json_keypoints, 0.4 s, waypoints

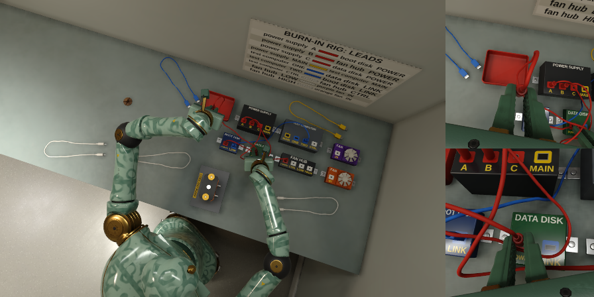R 671 124 63, 40 43 -80, 74 -68 0, 11. L 618 330 276, 52 24 -82, 42 -91 0, 11. Base. Camera 418 67 1272, 13 13 -98, 74 -67 1
{"right": {"points": [622.0, 71.4, 159.4, 659.0, 134.2, 62.8, 682.1, 112.9, 63.0]}, "left": {"points": [556.6, 301.0, 374.6, 625.0, 315.9, 275.9, 611.7, 344.5, 276.0]}, "base": [0.0, 0.0, 0.000]}

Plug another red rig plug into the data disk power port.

{"right": {"points": [620.3, 68.6, 154.3, 662.0, 128.1, 58.3, 676.7, 114.6, 58.4]}, "left": {"points": [556.5, 300.8, 374.6, 622.6, 321.0, 275.9, 614.1, 339.1, 276.0]}, "base": [0.2, -0.2, 0.000]}
